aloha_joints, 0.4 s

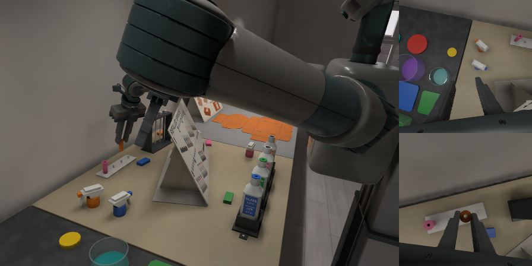R joints 91 0 -104 51 -101 73 -103, 825 -10 117, 32 -13 -94, -39 -92 0, 25. L joints 118 53 -104 128 -92 88 -84, 544 285 293, 31 13 -94, 38 -92 0, 45. Torso joints 748. Base. Camera 197 839 563, 31 -88 -36, -93 -36 9
[2.059, 0.918, -1.824, 2.229, -1.603, 1.539, -1.470, 0.36, 1.582, 0.007, -1.824, 0.894, -1.754, 1.283, -1.791, 0.19, 0.748, 0.000, 0.000, 0.000]

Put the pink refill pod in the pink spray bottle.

[1.908, 0.697, -1.856, 1.973, -1.711, 1.438, -1.477, 0.36, 1.786, 0.146, -1.757, 1.189, -1.666, 1.455, -1.699, 0.17, 0.748, 0.000, 0.000, 0.000]
